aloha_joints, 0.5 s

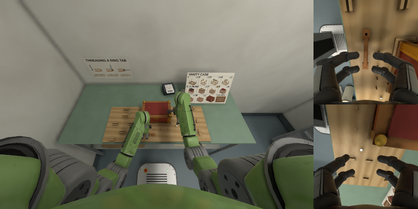R joints -7 -3 28 85 121 140 122, 474 -167 139, 2 -7 -100, 99 17 0, 63, tips 19 -46 146, 18 34 135, -18 34 135, -18 -35 137. L joints -20 -9 10 99 135 126 -27, 383 85 67, 0 0 -100, 100 -5 0, 28, tips 18 22 131, 18 -21 131, -18 -22 130, -18 22 131. Torso joints 842. Base. Head 0 56. Camera 103 0 877, 56 0 -83, 0 -100 0
[-0.355, -0.154, 0.183, 1.736, 2.365, 2.202, -0.473, 0.22, 0.018, 0.022, 0.131, 0.018, -0.021, 0.131, -0.018, -0.022, 0.130, -0.018, 0.022, 0.131, -0.125, -0.059, 0.483, 1.489, 2.116, 2.450, 2.128, 0.50, 0.019, -0.046, 0.146, 0.018, 0.034, 0.135, -0.018, 0.034, 0.135, -0.018, -0.035, 0.137, 0.842, 0.000, 0.000, 0.000, 0.001, 0.978]

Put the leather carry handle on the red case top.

[-0.355, -0.154, 0.183, 1.737, 2.365, 2.202, -0.473, 0.22, 0.018, 0.023, 0.131, 0.018, -0.022, 0.131, -0.018, -0.022, 0.131, -0.018, 0.022, 0.131, -0.077, -0.027, 0.258, 1.451, 2.361, 2.053, 2.337, 0.26, 0.019, -0.027, 0.131, 0.018, 0.020, 0.131, -0.018, 0.020, 0.131, -0.018, -0.021, 0.131, 0.842, 0.000, 0.000, 0.000, 0.003, 0.978]
